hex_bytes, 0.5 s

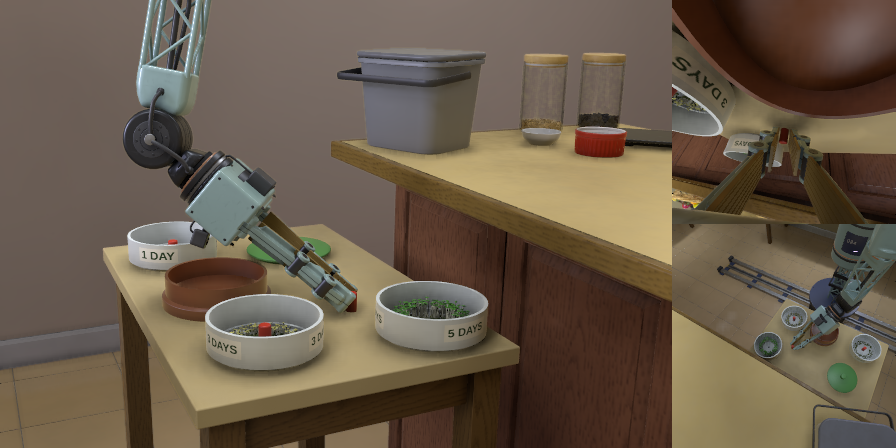R 6 408 1114, 76 64 -10, 10 4 99, 21. Camera 437, 0 27 96, 100 -1 0

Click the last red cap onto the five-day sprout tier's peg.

7E57F78057ED89080DDDB
